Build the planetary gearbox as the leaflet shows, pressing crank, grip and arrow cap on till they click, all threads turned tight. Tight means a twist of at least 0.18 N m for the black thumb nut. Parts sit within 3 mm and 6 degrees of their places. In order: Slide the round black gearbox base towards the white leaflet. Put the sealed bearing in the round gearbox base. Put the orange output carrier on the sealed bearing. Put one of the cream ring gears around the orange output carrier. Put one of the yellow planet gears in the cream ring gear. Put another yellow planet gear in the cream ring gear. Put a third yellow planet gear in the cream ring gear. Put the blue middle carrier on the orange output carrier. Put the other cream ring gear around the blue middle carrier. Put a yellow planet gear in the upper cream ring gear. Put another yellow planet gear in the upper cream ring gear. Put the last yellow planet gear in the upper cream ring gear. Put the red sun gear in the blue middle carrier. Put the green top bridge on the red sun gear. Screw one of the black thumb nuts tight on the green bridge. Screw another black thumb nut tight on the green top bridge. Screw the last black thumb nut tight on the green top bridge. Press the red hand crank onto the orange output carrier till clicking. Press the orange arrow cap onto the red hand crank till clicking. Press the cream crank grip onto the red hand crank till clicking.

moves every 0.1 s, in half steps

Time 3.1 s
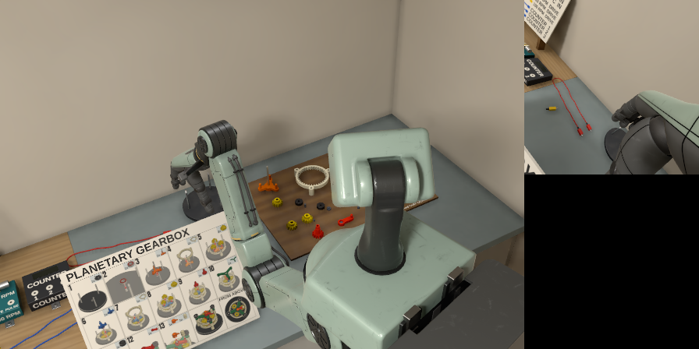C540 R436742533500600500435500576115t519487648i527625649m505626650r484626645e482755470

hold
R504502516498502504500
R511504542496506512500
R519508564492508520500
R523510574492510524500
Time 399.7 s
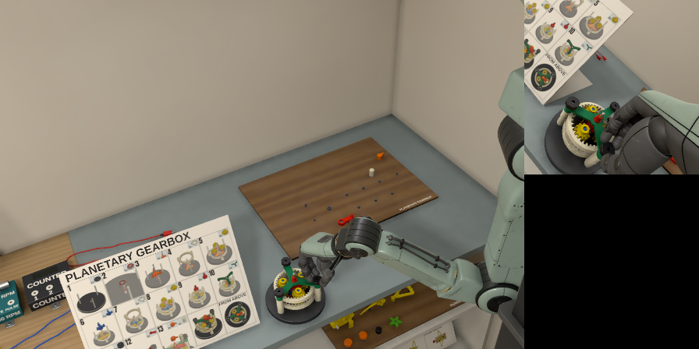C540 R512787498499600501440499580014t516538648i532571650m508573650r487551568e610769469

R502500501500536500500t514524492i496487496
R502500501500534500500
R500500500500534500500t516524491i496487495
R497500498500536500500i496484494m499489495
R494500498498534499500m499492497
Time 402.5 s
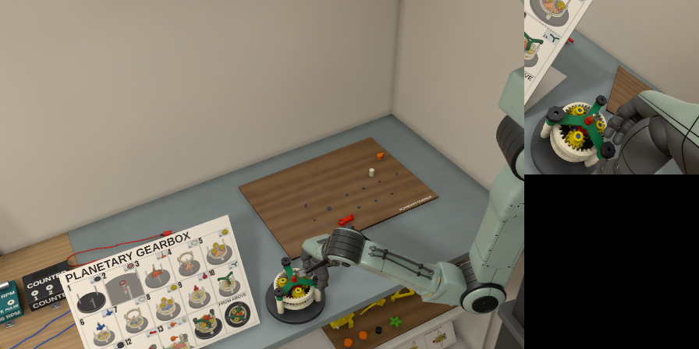C540 R511787498500600501467499594033t520530648i531582650m508582650r487549579e602768469

R502498501502454501500
R502500501502446501500
R502500501500440500500
R500500500499438502500
R500500500499438502500
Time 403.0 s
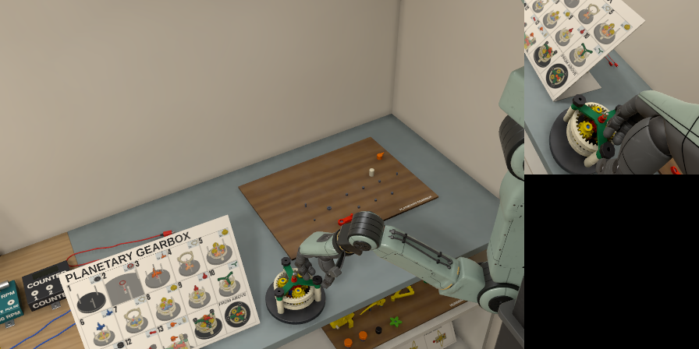C540 R512787498500600501422499563033t520530648i531582650m508582650r487549579e613769468

R502500501500440500500
R502498501499446502500
R500500500499454502500
R500500500500462500500
R500500500500476500500
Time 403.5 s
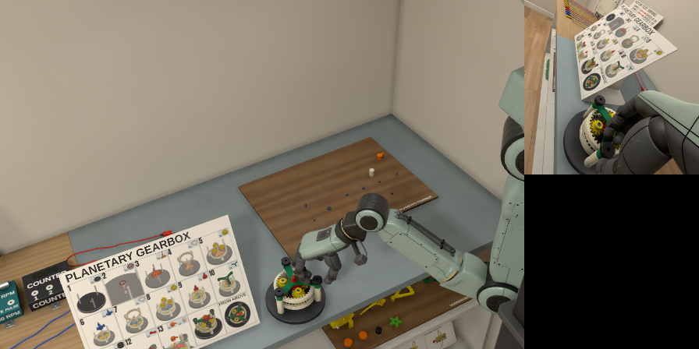C540 R512787498499600500403499523033t520530648i531582650m508582650r487549579e614769468

hold
hold
Rt499499501m500499500
Rt499502501i500497501m500495500
Rt499504500i500496500m500495500
Rt500506500i500495500m500495500
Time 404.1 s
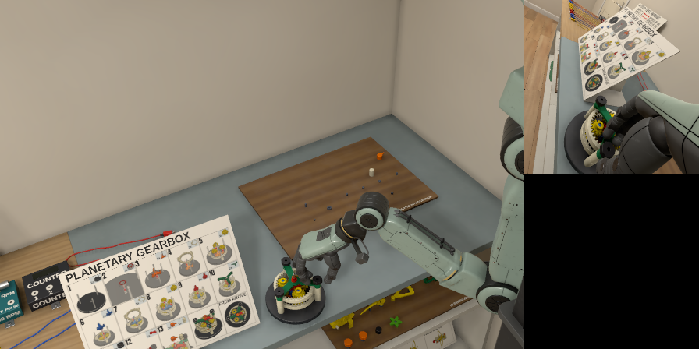C540 R512787498499600500402499521028t519532649i531580650m508578650r487549579e614769468

Rt500506500i500494500m500495500
Rt500505500i500495500m500495500
Rt500500499i500494500m500494500
Ri500494500m500499500
Rt501509498i499496499m500496498
Rt502520495i498494497m500493496r500500497
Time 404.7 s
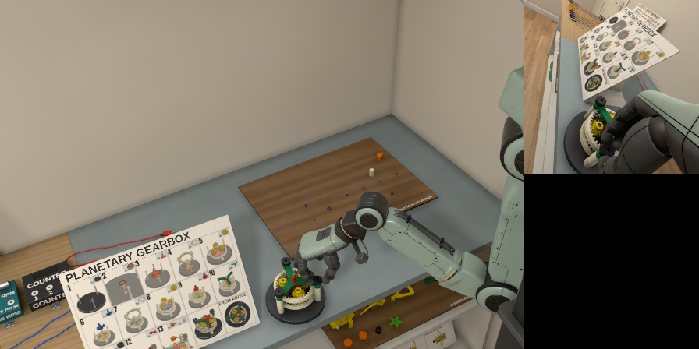C540 R511787498499600500402499521019t519535649i531572651m508573650r487549579e614769468

R502500501t503528491i498490495m499489494
Rt503527491i498488495m499488494r500500496
Rr500500497
Ri498488496r500500497
Rr500500497
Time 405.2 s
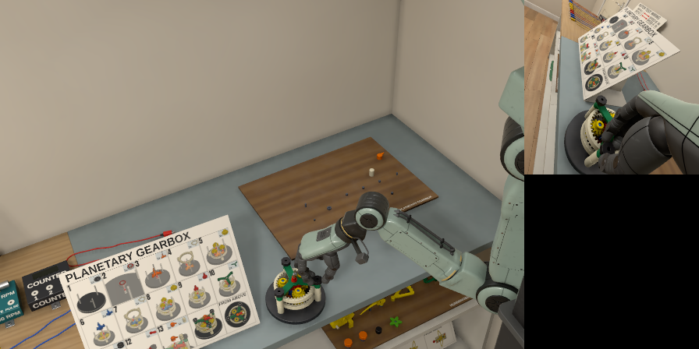C540 R512787498499600500402499521016t520538648i531573650m508573649r487549574e614769468

Rt502526491r500501497
R499500502500510500500r500501497
R499500502500524500500
R500500500502534501500m499488495r500501497
R499500502502536501500
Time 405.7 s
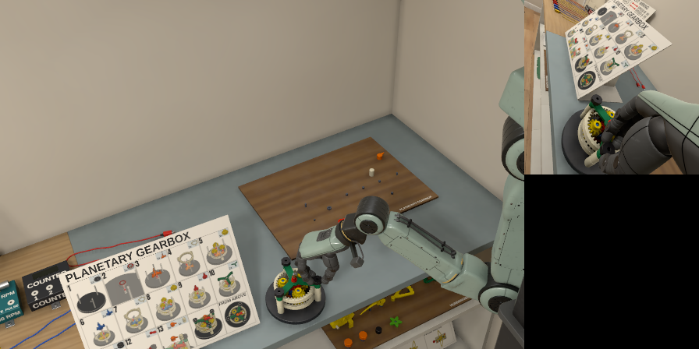C540 R512787498499600500407499536016t518538648i531571649m508573650r487550570e615769467

R500500503500536500500
R500500503500536500500t505525492r500501499
R499500502500536500500
R500500503500536500500t508525492
R500500503500536500500
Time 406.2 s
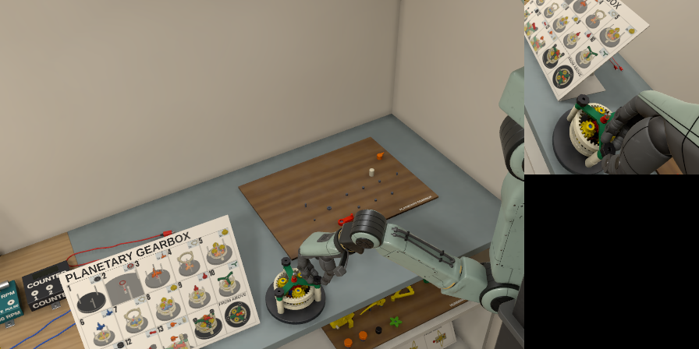C540 R512787497499600500424499565013t514539648i531570649m507573650r487551568e614769468

R500500503501536498500
R500500503501536498500t512524492
R502500504500536500500
R502500504500526500500t515524492m500487494
hold
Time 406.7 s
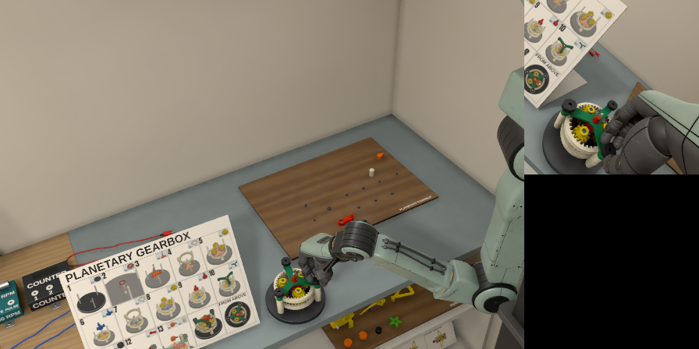C540 R511787497499600501446499584013t512539648i531569649m508574650r487551568e609769469

hold
R502500501500500500500t517525492m499486494
hold
hold
Rt518525491
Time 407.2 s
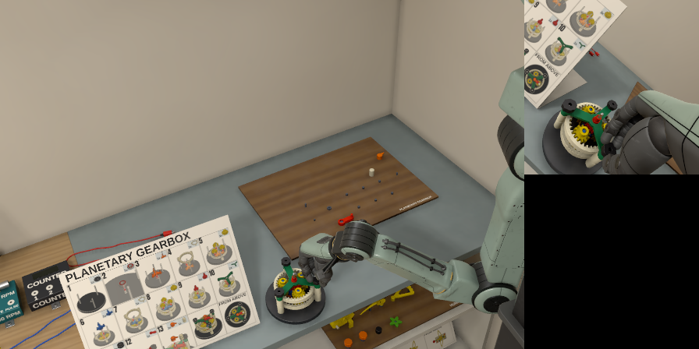C540 R511787497499600501445499583013t513539648i531569649m508574650r487551568e609769469

hold
R500500500500500500500
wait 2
Rt518525491m499485493
Rt511516496i498495498m500491496
Rt502503500i500499500m500498500
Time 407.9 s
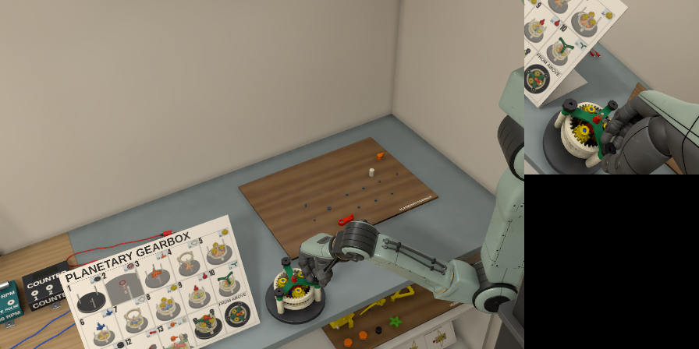C540 R511787497499600501444499583014t515539648i532569649m507574650r487551568e609769469

Rt500499500i500501500m501500500
Rm500501500
Rt501500500i500501500
Rt501500500i500501500m500501500
Rt502497500i500505500m500504500
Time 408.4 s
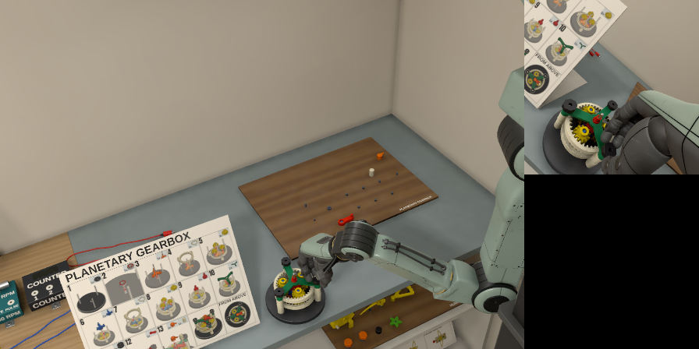C540 R511787497499600501445499583019t513536648i532571649m508577651r487551568e609769469

Rt504492500i500511500m500508499r500498505
Rt505492500i500512500m500506499r500499506
Rt504496500i499506501m500502500r500499506
Rt502500500r500499506
Rr500499506
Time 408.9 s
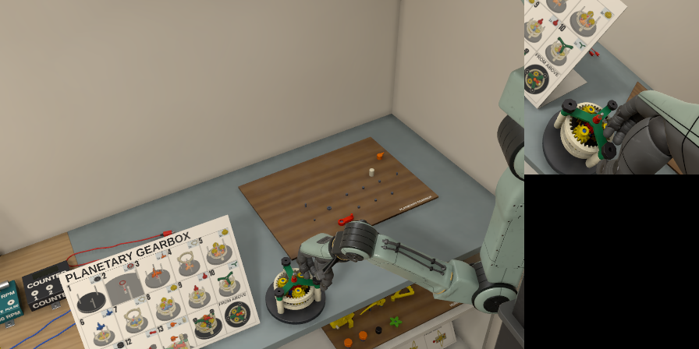C540 R511787497499600501445499583034t519530648i531583650m508583650r487549577e609769469

Rr500499504
hold
hold
R502486504500506500500
R503474505
R502480504
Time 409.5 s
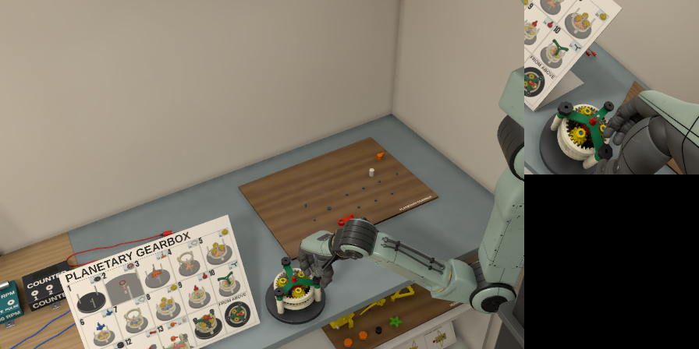C540 R512784498499600501447499585034t519530648i531582650m508582650r487548579e607769469

hold
hold
hold
Rt500499501i499502501m500499499
Rt500490502i498513502m499490493
Rt500475502i495527502m499474473
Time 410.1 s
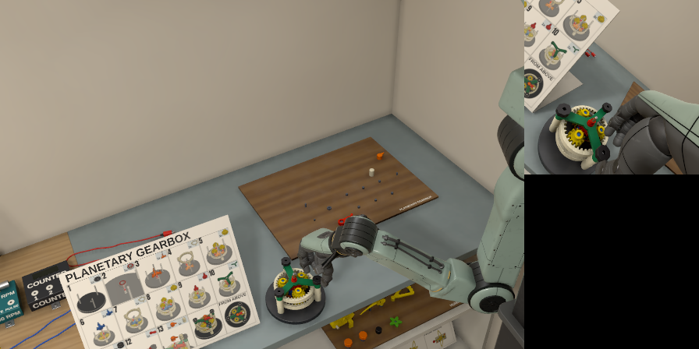C540 R512783498499600501447499585041t519524650i530591652m507575644r487548579e607769469

Rt501465500i493534499m500473456
Rt501469497i493528496m502487456
Ri494514496m501496470
hold
Rt500497499i498502499m500499494
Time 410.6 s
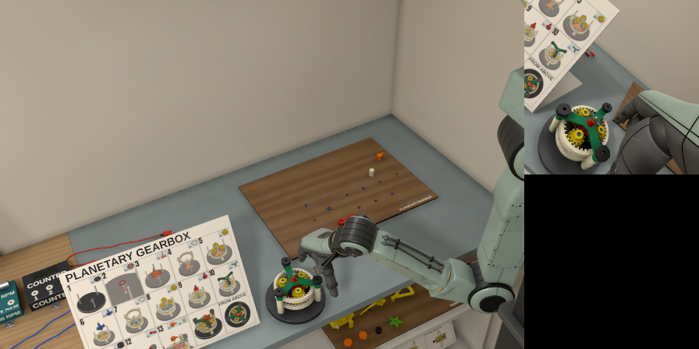C540 R512783498499600501447499585081t520488648i520624649m508552591r487548579e607769469

Rm500500498
hold
Rt500505501i500499500
R508496519t500509501i500496501
R520492549500502497500t500511501i500494501
R530496575t500511500i500494499
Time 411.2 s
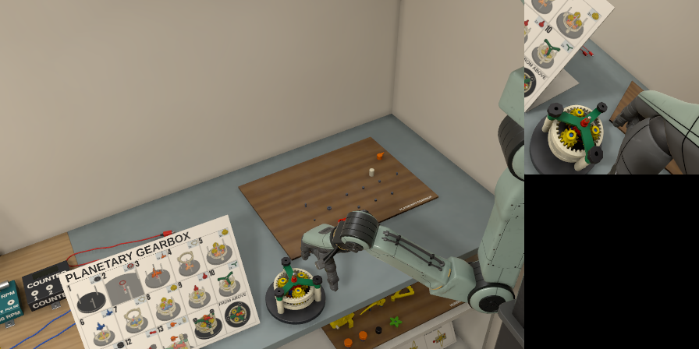C540 R514783503500600501448499585069t520496649i520615651m508553590r487548579e607769469

R536504593500504500500t499510500i499495499
R539512598t500510500i500496498
R539514598502504501500t500509498i500495499
R539514598502504501500t500510492i500493500
R539514598501504498500t501511484i500491495
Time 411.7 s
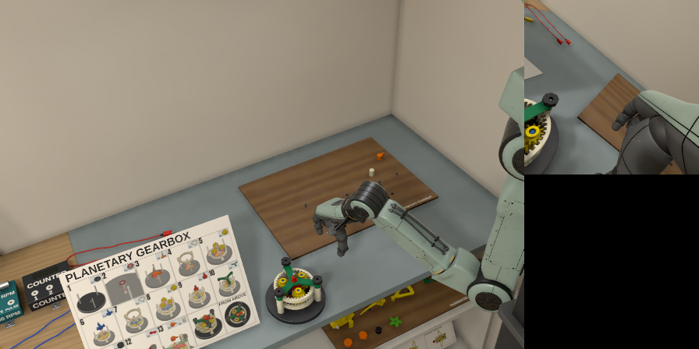C540 R524785530499600500450500587047t520513646i520606650m508553590r487548579e610769470

R539514598501504498500t502510483i500490489
R540514601502504501500i502490485
R538516600502504501500t501506495i502491486
R539516598503504500500t501507499i502491492
R536526593503504500500t500510500i501491497
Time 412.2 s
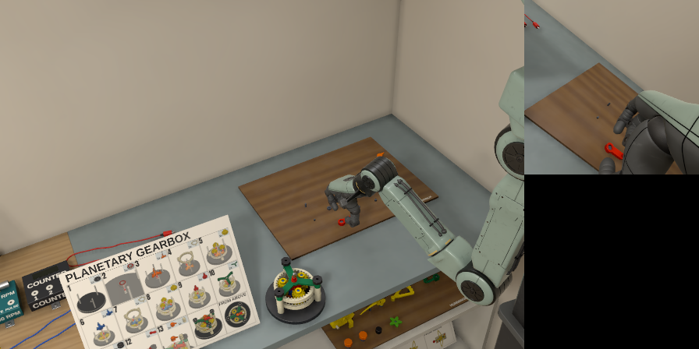C540 R535789557499600499453500588025t522526629i522588631m508553590r487548579e606769475

R532542582501504498500t500507500
R522556556i501495500
R510562529t500499500i500496500
R502546510t500499500i500497500
Rt500501500
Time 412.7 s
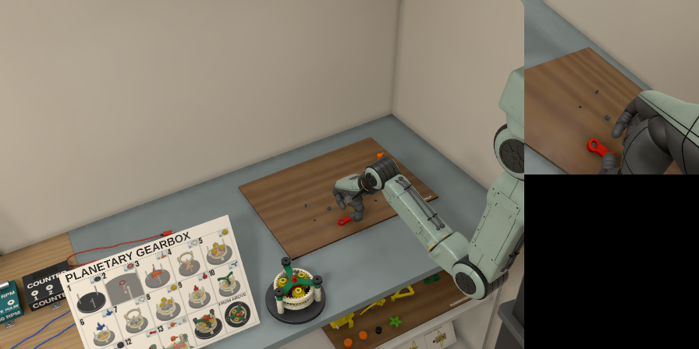C540 R540803571500600499455501589015t522532629i523579631m508553590r487548579e605768478

Rt501501499i501496499m500500499
Rt500500499i500500499m501500500
R498502499t500501500m500500501
R497512500502500501500m500500501
R496528502
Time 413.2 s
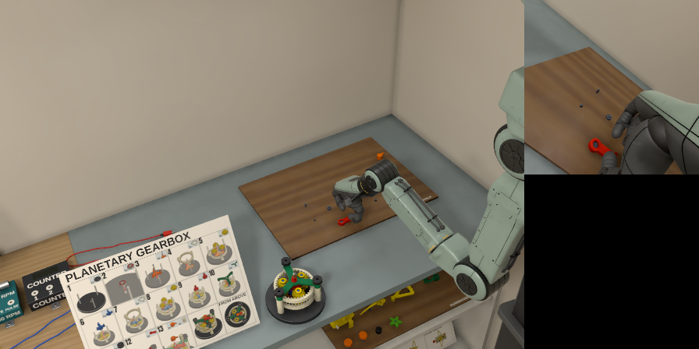C540 R539804570500600500455500589013t522534629i523579630m508552590r487548579e606768478

R496536502
R497536500
R500524500
hold
hold
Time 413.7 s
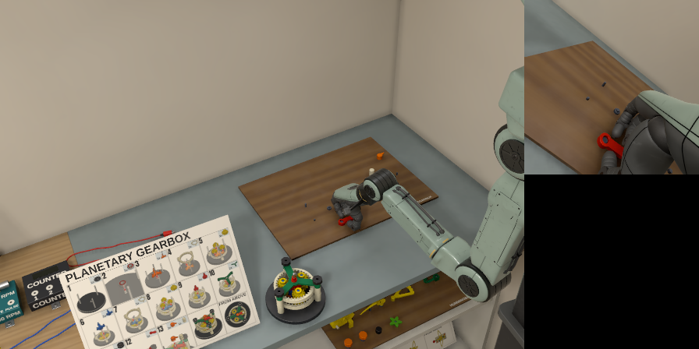C540 R539811571500600500455500589013t522534629i523579630m508553590r487548579e606768477

Rt500502500i500498501
Rt500505500i501496501
Ri501495500
Ri501495500
Ri500495500
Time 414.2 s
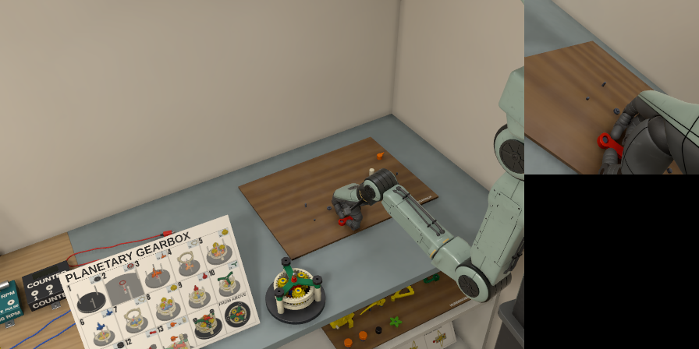C540 R539811571500600500455499589005t522539629i524574630m508553590r487548579e606768477

Rt500501500i500495500
Rt500502500i500495500
Rt500499500i500499500
Rt500501499i500498499m500500498r500500499
Rt501503498i501497498m500499496r500500496
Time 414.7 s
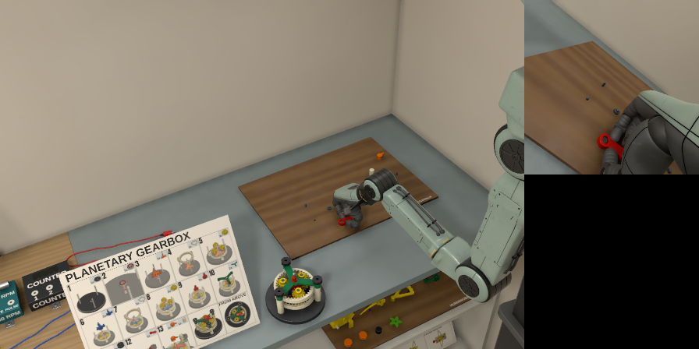C540 R539811571500600500455499589003t522539629i524570631m508553589r487548579e606768477

hold
Rt500505498i501495498m500500496r500500496
Rm500500496r500500497
Rm500500496r500500497
Rm500500496r500501497
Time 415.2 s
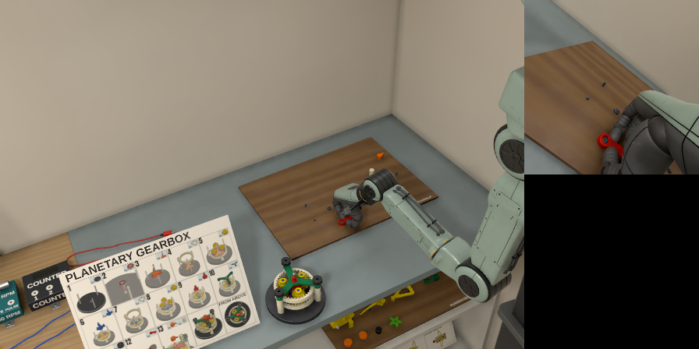C540 R539811571500600500455500589001t522540628i525569630m508552583r487549573e606768477

R501492498m500500496r500501497
R498466496m500500496r500501497
R493440489
R483428471500498500500m500501498r500501498
R470434451500494500500
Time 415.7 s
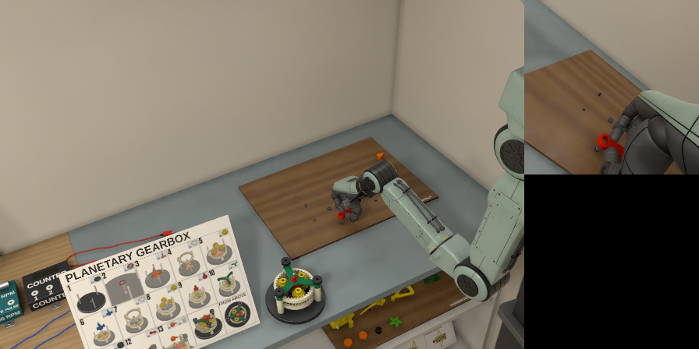C540 R537800567499600501454499589001t522540628i525569631m508552577r487550569e605768477

R458452433500488500500
R453470421497484500500m500501499r500501499
R451480417497484500500
R451482417499486502500
R450482419498486503500
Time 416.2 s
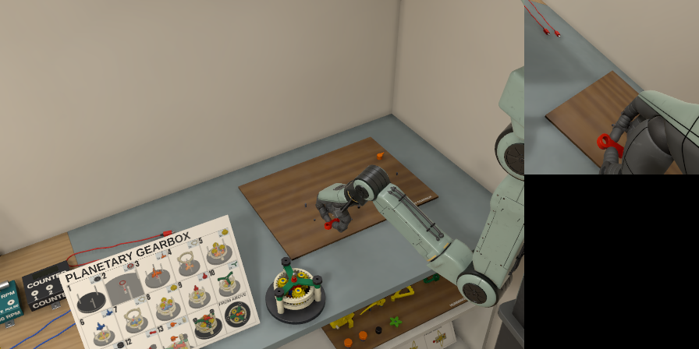C540 R525791547499600501444499583002t522540628i525569631m508554576r487551567e606769473

R448482418496486502500
R449482416496486502500
R451482417498486503500
R450482419499486502500
R450482419497486500500
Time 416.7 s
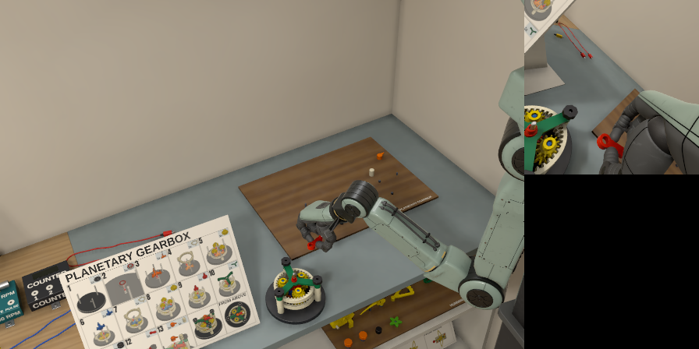C540 R511786524498600500433499575002t522540628i525569631m508554576r487551567e605769472

R450482419496482502500
R453488424498482503500
R462500436
R472508455497496500500
R485506478
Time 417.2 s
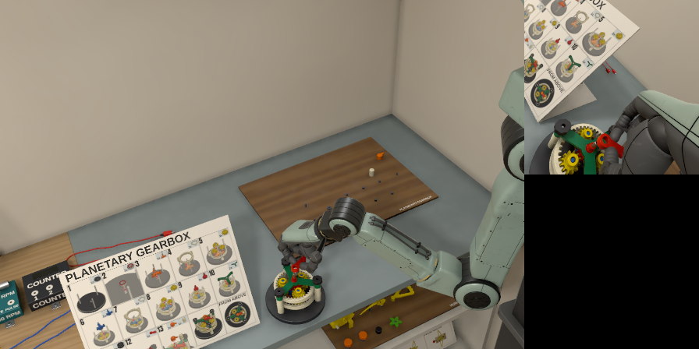C540 R500784505497600498426499567002t522540628i525569631m508554576r487551567e601768471

R497502495
hold
hold
hold
hold
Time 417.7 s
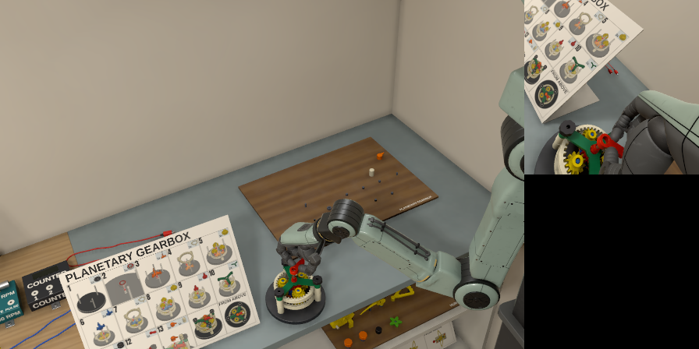C540 R499784504497600497425499567002t522540628i525569631m508554576r487551567e601768471

R500502500503502500500
R500502500504506498500
R500502500
R500504500
R500508500t502504499
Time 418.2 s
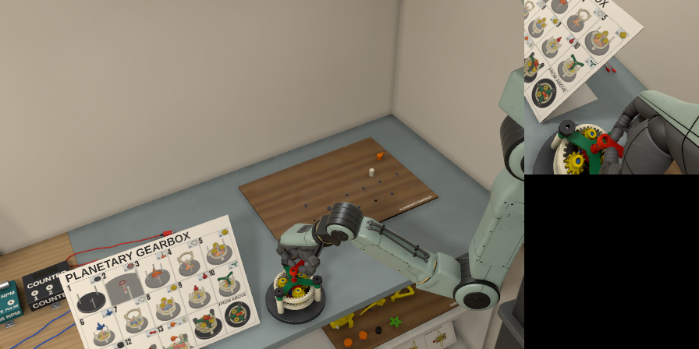C540 R499785504498600499427499569002t522540628i525569631m508554576r487551567e600768471

R500510500
R500510500502500501500
R500510500
R500510500
R500510500
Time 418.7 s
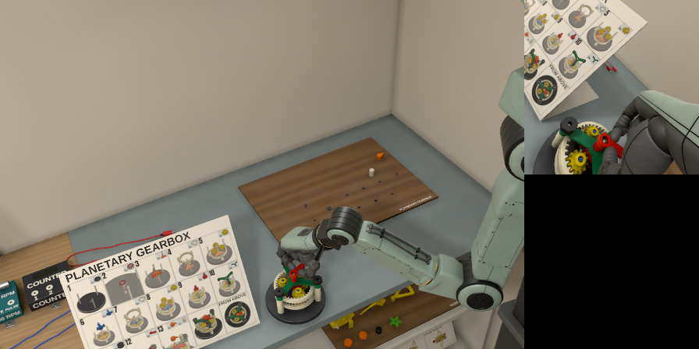C540 R499788504497600500427498569002t523540629i525569631m508554576r487551567e602768471

R500512500
R502512501
R502512501
hold
hold
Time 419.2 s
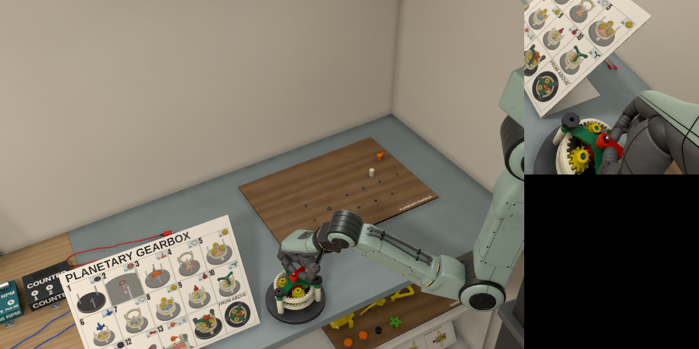C540 R500791504497600500427498569002t523540629i525569630m508554576r487551567e603769470

R498500499
hold
hold
hold
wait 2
Rt500504498
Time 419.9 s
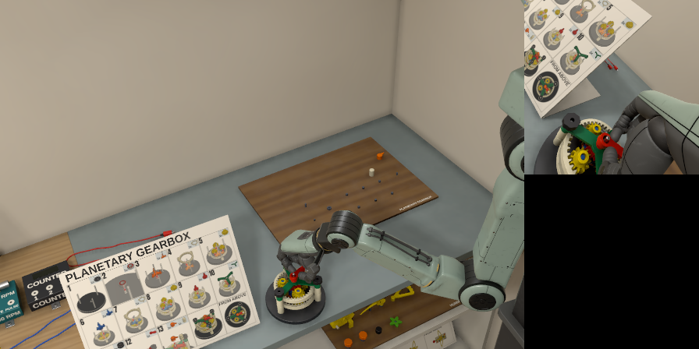C540 R499791504497600500427498569002t523540629i525569630m508554576r487551567e603769470

Rt500502499i500498499
Rt501500500i500500501
Rt500499500i500501500
hold
Rt500499500i500501499
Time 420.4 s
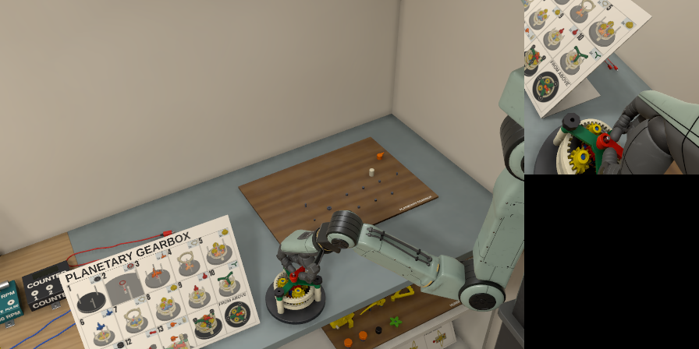C540 R499791504497600500427498569004t523539629i524570631m508554576r487551567e603769470

Rt500498500i500502500
Rt500495500i499505500
Rt500496500m500500501r500499501
Rt500499500m500499506r500498505
hold
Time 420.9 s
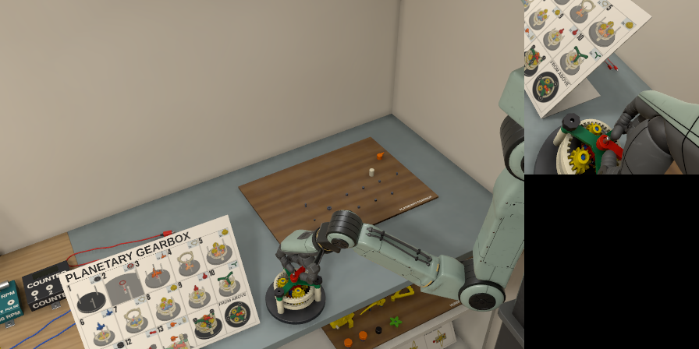C540 R499791504497600500427498569010t523535629i524575631m508553578r487550569e603769470

Ri500501500
hold
hold
hold
R500492500
R500482500t499501500
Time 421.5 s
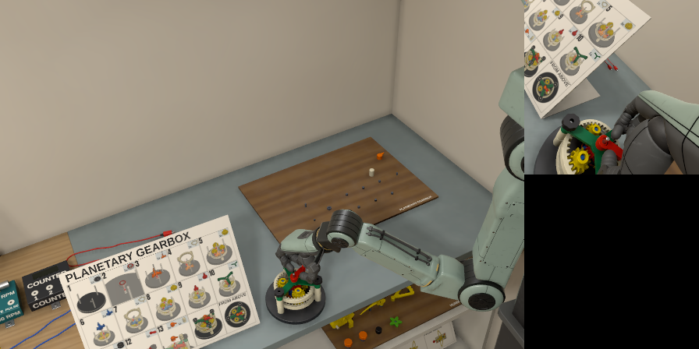C540 R499790504497600500427498569010t523535629i524576631m508553582r487549572e603769470

R495482496m500500502r500500502
R487492487m500500505r500499505
R487498487m500500506r500499505
Rr500499504
Rm500500502r500500503
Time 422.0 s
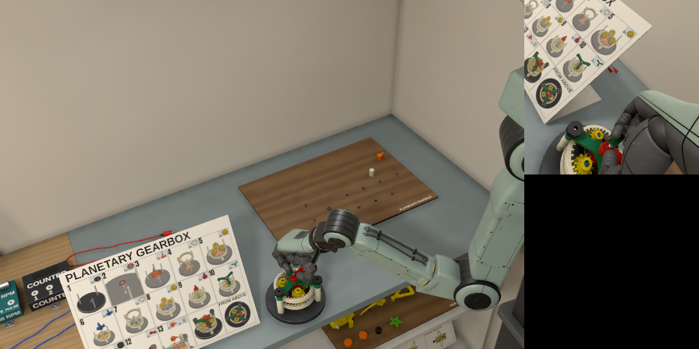C540 R497788502497600500427498568009t522536629i524576631m508553588r487548578e600768471

Rt500502500i500498500m500500502
R500500500t500504500i501495500
Rt500504500
Ri500496500
Rt500502500
Rt500502500
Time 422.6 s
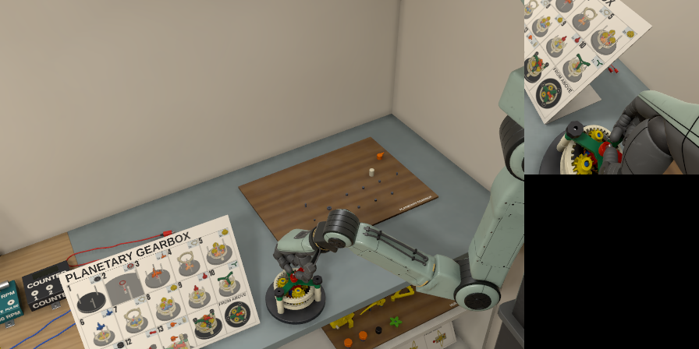C540 R497788502497600500427498569002t522541629i524570631m508553590r487548580e600768471

Rt500501499i500497499
Rt501507496i502491496m500500497r500500497
Rt500501499i500499499m499500500r500500501
Rt500500501i500503501m500500501r500500501
Ri499505502
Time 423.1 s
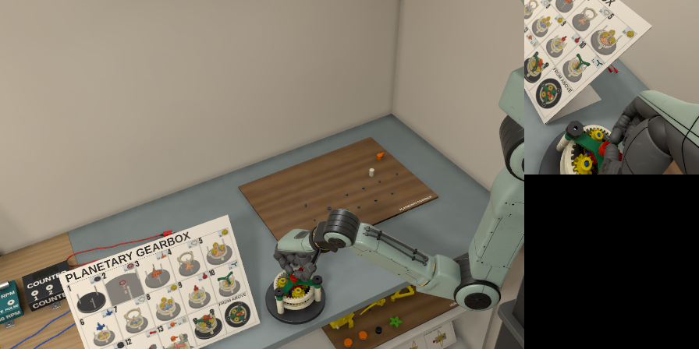C540 R497788502497600500427498569000t523544628i525569630m508553590r487548580e600768471

hold
hold
R500506500
R500514500
R500516500
R503516500498500499500
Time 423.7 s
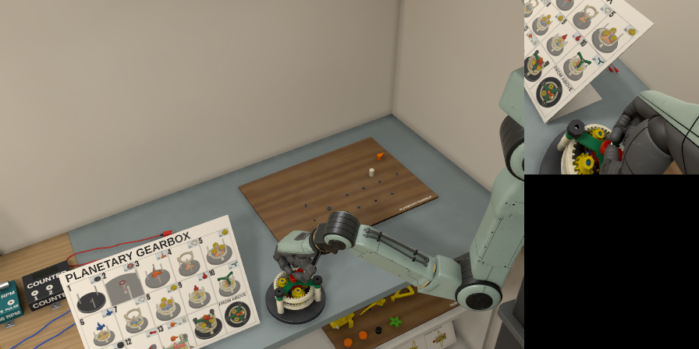C540 R497789502497600500427498568000t523543628i524570630m508553590r487548580e601768470

R503522500i500500501
R500528500
R501534498t500503500i500498500m500500499r500500499
R503538500t501509498i501493498m500500496r500500497
R503538500t502515494i502487494r500500496
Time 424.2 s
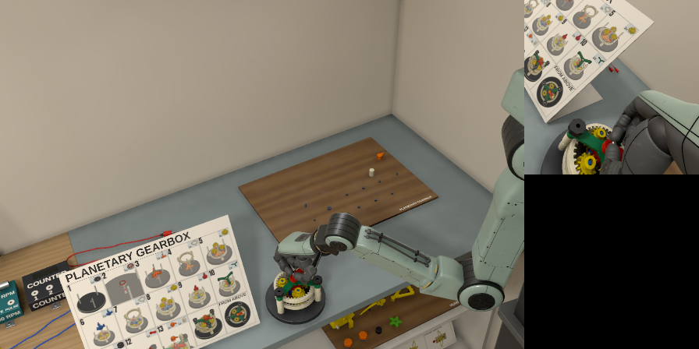C540 R497790502496600499427497569000t522546625i525567627m508553588r487549578e602768470

Rt503516494i503486494m500500496r500500496
Rm500500496r500500497
Rm500500496r500500497
R502532501t502512496i502490496m500500498
R502518501t501504499i501496499m500500501r500500501
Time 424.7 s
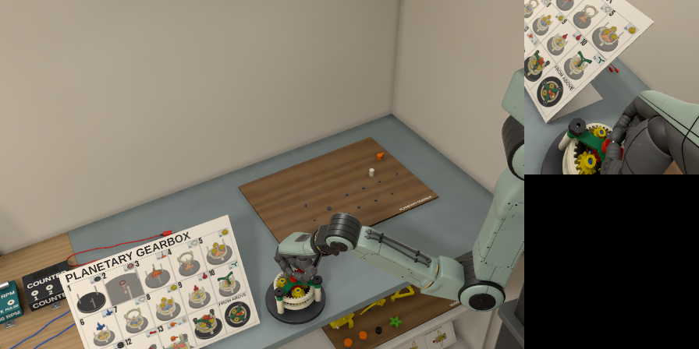C540 R497790502495600499427497568000t522546625i525567627m508553582r487549573e602768470

R502504501t500499500i500500499m500500503
R500488500i500501500
R500470500t500499500m500500501
R501458498t500499500i500501500
R501462498t500498500i499502500r500500501
